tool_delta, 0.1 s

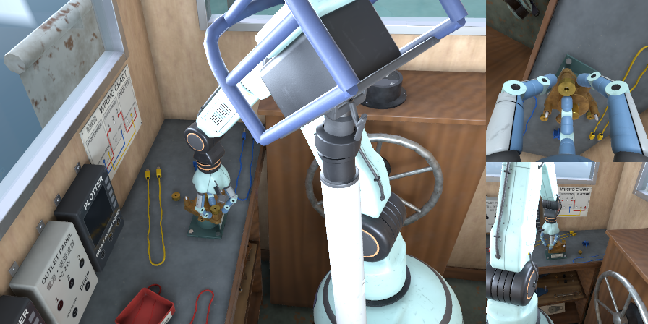R -125 903 854, 0 100 -1, -99 0 17, 34, tips 0 -25 147, 22 12 147, -22 12 147. Base. Camera 1010, -4 66 75, 100 5 0

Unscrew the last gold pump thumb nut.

R500500500499500555501t500500500i500500500m500500500 B500500500
